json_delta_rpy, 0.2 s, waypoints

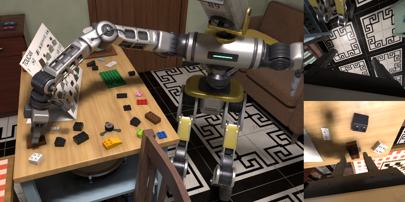R 526 -613 867, 21 -27 -94, 79 61 0, 52. L 270 300 1027, 0 0 -100, 0 100 0, 110. Base. Camera 1116 -65 1509, -80 -17 -57, -23 97 2

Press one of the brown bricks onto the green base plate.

{"right": {"position": {"x": 0.9, "y": -0.2, "z": -22.5}, "rotation": {"roll": 0.0, "pitch": -0.1, "yaw": 0.4}, "grip": 0.17}, "left": {"position": {"x": 0.1, "y": -0.1, "z": 0.0}}, "base": {"forward": 0.0, "left": 0.1, "turn_left": 0.0}}
